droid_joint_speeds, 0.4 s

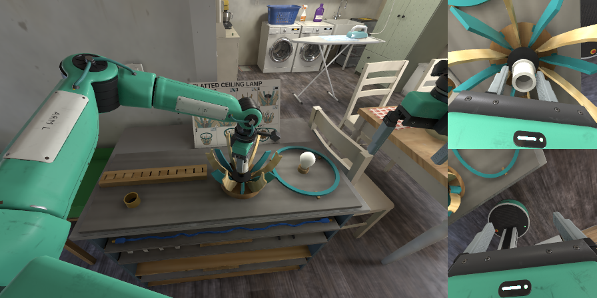R joints 122 56 -101 112 -68 98 -124, 499 -280 338, 0 0 -100, 0 -100 0, 110. L joints 103 22 -113 94 -79 71 148, 595 65 115, -1 0 -100, -99 16 1, 50. Torso joints 666. Base. Head 14 42. Camera 137 19 603, 72 18 -67, 24 -97 0

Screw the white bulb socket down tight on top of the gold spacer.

[0.00, 0.00, 0.00, -0.01, 0.00, 0.00, 0.00, 0.00, -0.01, 0.00, 0.00, -0.01, 0.00, 0.00, -0.02, 0.77, 0.000, 0.000, 0.000, 0.000, 0.00, 0.00]
